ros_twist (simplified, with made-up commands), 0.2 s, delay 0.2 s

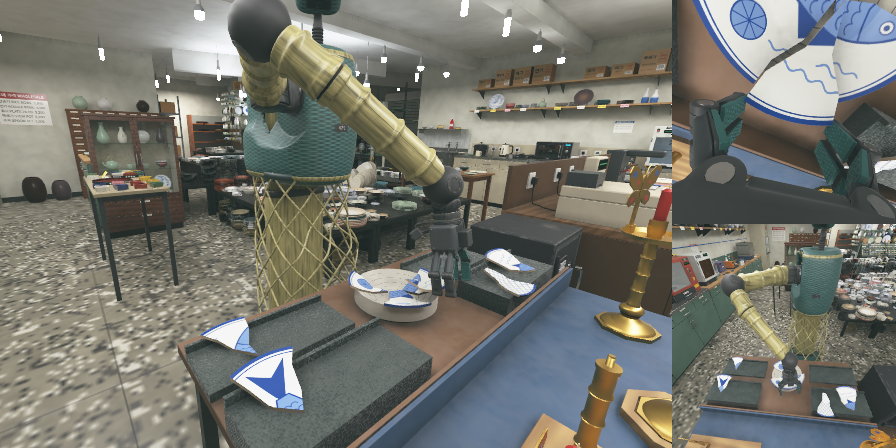R 785 -139 882, 21 5 -98, -21 98 0, 96. Base. Camera 1130 -772 1213, -75 61 -28, 63 78 2

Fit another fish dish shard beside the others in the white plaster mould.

twist: {linear: {x: 0.002, y: 0.005, z: -0.046}, angular: {x: -0.03, y: -0.03, z: 0.05}}
gripper: {position: 0.085}
cmd_vel: {linear: {x: 0.000, y: 0.000}, angular: {z: 0.00}}
